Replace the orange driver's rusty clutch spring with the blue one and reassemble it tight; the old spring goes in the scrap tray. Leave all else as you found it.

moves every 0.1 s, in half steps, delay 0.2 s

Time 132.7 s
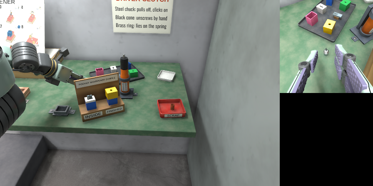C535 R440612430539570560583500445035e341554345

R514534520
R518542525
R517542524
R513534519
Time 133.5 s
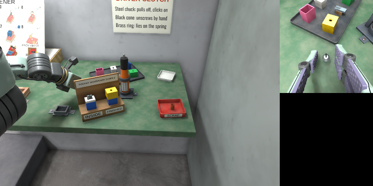C535 R445624437540570560583500445035e344566356

R500500500
hold
R500500500500500500465
hold
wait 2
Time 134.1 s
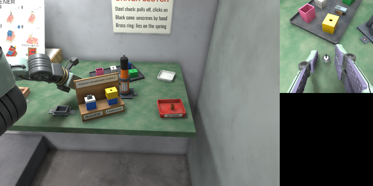C535 R445624438539570560583500445035e344566356

hold
hold
hold
hold
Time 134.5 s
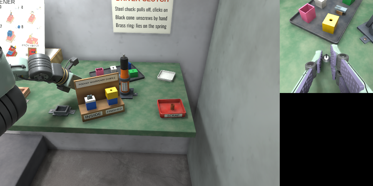C535 R445624438539570560583500445016e344566356

R500498500
R500488500
R500474500
R504450505e499464503
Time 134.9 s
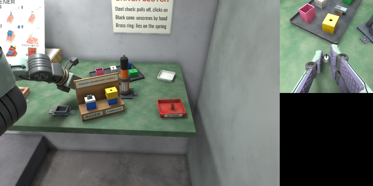C535 R445624438539570560583500445016e344565356

R509426512e503448509
R520410520
R531406527
R549408523500498500500
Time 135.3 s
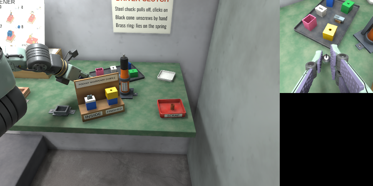C535 R446611439539570560583500445015e345554358

R564412511
R571422497
R577426489
R582430480502498499500
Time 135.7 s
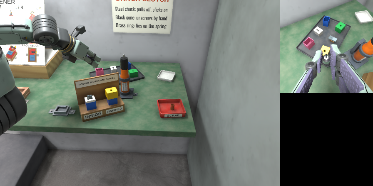C535 R456594443539570560584500446015e351544367

R585438475
R580448473e557476556
R571460474e554494555
R549484482499500498500e538500539
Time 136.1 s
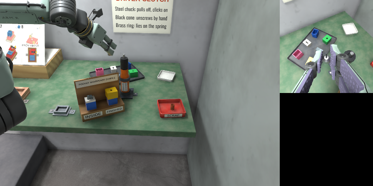C535 R475577438538569561584501446015e365532382

R528504490
R511510496
hold
hold
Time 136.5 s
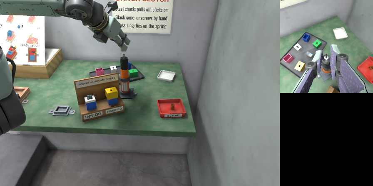C535 R485575435538569561585500447015e371533388

hold
R498506501
R498512501
R500516500
R500516500
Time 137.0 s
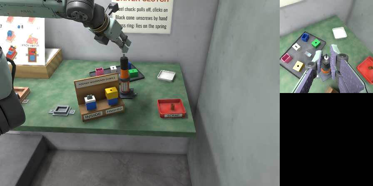C535 R485576435539569561584500447015e371533388

R501516502
R501516502
R501514502
R501514502
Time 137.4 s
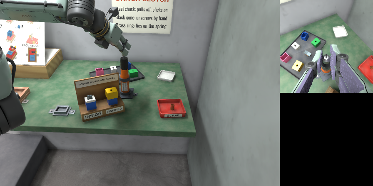C535 R485579435539569561584500446015e371535388

R501518504
R501524504
R504528505
R505532507
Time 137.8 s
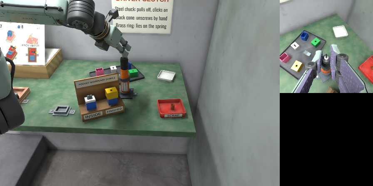C535 R485580435539568562584500446015e371536389

R505536507
R505540509
hold
hold
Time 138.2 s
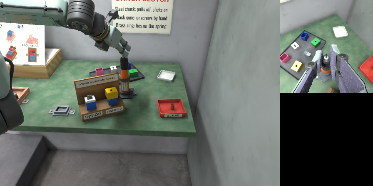C535 R485580435539568562584500446015e371536389

R505534507
R502526506
R501516504
R501506502
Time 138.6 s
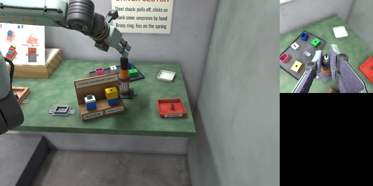C535 R485580435539568562584500446015e371536389

R500500500
R499492498
hold
hold
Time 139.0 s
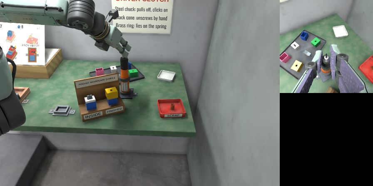C535 R485580435539569561584500446015e371536389

R499494498
R500498500500500500522
hold
hold
hold
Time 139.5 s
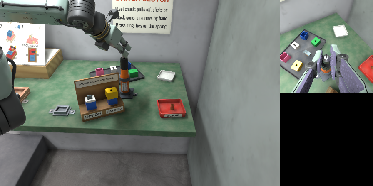C535 R485580435539569561584500446020e371536389

hold
hold
R499500498
R496494495
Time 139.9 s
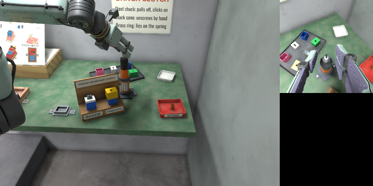C535 R485580435539569561584500447038e371536389

R491484488
R485468478
R479456467e482472468
R477450460
